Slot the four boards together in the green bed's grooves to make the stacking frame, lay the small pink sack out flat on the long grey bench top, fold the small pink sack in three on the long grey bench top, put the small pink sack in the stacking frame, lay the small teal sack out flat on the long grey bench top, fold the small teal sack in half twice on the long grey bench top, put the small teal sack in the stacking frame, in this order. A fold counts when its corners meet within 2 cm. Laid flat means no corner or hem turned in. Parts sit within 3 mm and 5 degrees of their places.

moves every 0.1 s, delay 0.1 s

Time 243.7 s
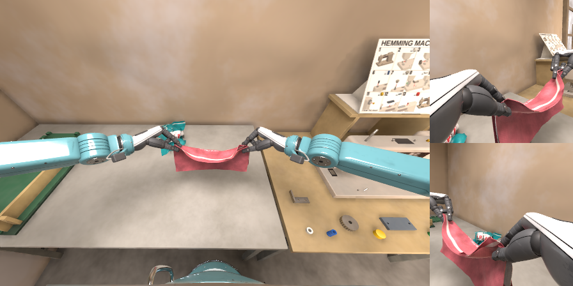C546 R527594334430571503469465589000t514542626i516557627m507545563e624557267 L467594335570571502467535412000t515457626i518441627m506455563e375542269 E500546

hold
R494500503500503498500 L495499506500499502500
R486500508501506497500 L488499513501498503500
R477500514501510495500 L479499523503497505500
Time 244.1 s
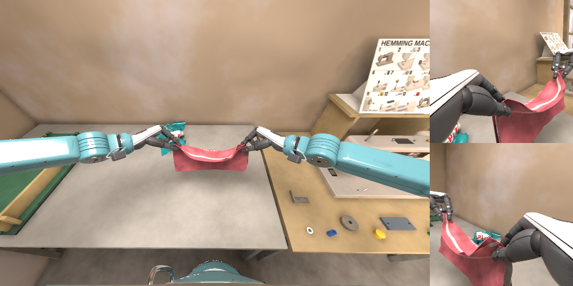C546 R525594335431573505471466589000t514542626i516557627m507545563e624559267 L465594336569572503467535412000t515457626i518441627m506455563e375541269 E500546

R470499519502515493500 L473499531504495507500
R465498522503518492500 L469498535505495508500
R464497523503518492500e452529531 L468498535505495509500
R464497523503518492500e448520532 L468497536505495509500
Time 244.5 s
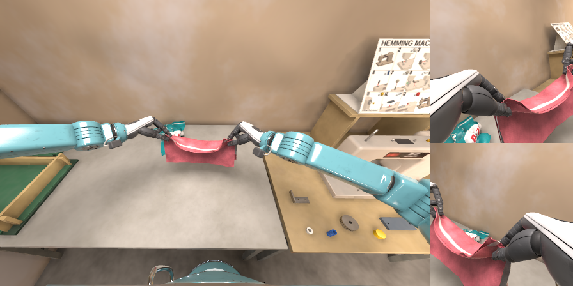C546 R513594343441578521487466593000t513542626i516557627m507545563e611574275 L454594349561578511469537412000t515457626i518441627m506455563e378534272 E500546

R463497522503518492500e443515531 L468497536505494508500
R463498522503518492500e439510528 L468498536506494508500
R462499522503517492500 L468499536506495509500
R463498521503517492500e462502514 L469498535505495508500e510499512
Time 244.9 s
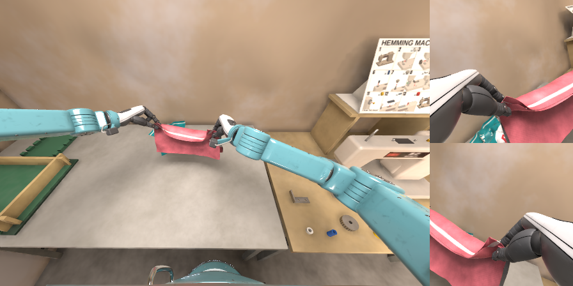C546 R498593354458583537507463593000t513542626i516557627m507545563e588580288 L440593365550584522471540413000t515457626i518441627m506455563e382529276 E500546

R465498520503517492500e436494517 L471498534505495508500e509504511
R469498518502515492500 L475498529504495507500e508506509
R474499514501512493500 L479499523503496506500e507505508
R483499510502508495500 L485499515503497504500
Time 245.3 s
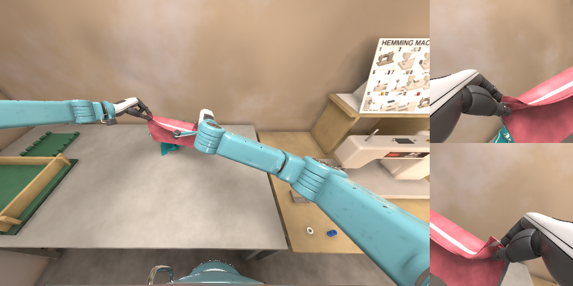C546 R487593361474585546522459589000t513542626i516557627m507545563e562578295 L429593377541587529472542414000t515457626i518441627m506455563e386529282 E500546

R490500505501504497500 L492500509
R496500502501502499500 L496499505501499501500
hold
hold
